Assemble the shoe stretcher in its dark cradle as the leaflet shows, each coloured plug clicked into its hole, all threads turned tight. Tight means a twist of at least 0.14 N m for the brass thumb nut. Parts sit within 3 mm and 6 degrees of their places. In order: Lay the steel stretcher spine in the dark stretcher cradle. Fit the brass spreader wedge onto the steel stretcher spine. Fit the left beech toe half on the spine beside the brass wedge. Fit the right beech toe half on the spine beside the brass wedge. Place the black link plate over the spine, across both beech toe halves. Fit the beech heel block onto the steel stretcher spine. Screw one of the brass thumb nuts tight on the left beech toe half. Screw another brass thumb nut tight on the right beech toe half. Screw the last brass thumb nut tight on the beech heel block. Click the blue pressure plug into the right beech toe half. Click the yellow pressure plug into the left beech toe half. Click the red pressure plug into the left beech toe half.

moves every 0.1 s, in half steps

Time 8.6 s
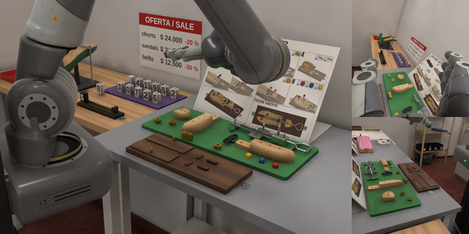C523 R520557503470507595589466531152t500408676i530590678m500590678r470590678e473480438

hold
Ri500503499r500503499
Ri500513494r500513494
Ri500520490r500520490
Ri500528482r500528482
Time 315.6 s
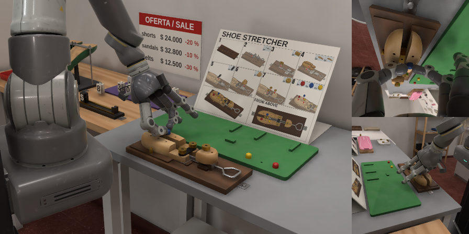C523 R497623512542588479550496586009t500482658i530605671m500514660r470607671e437483475

hold
R500502500
R500506500i500499500r500501500
R500508500
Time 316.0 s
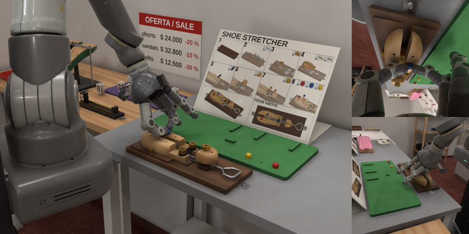C523 R497623512542588479550496586009t500482658i530599675m500514660r470607671e437483476

R502510501
R500500500i500498501
hold
Ri500496501
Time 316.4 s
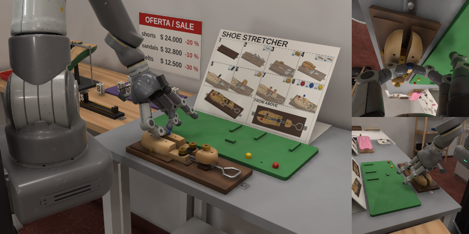C523 R497624512542588479550496586009t500483658i530598675m500514660r470607671e437484476

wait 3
R502498501
Rt500505498m500492497
Rt500502499m500497499
Rt500499500m500501500r500501500
Rt500498500m500503500
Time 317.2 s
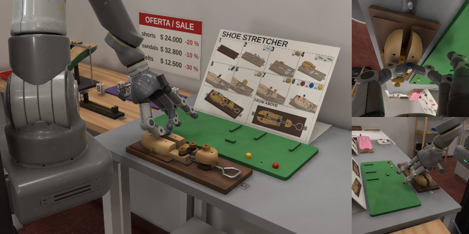C523 R497624513542588479550496586009t500482658i530595676m500514660r470607671e437484476

Rt500497500
Rm500503500r500501500
Ri500510495r500506496
Ri500519489r500511492
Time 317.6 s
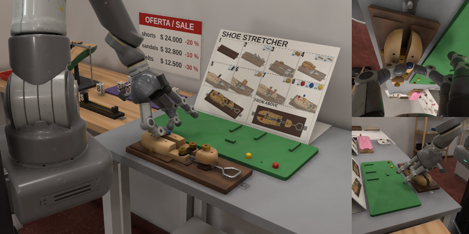C523 R497623513542588479550496586014t500480658i530596675m500517660r470609670e437483476

R500498500i500518490r500511491
R500490500i500515491r500509493
R506482499501506503500i500511493
R524480491507526511500i500510492r500505496
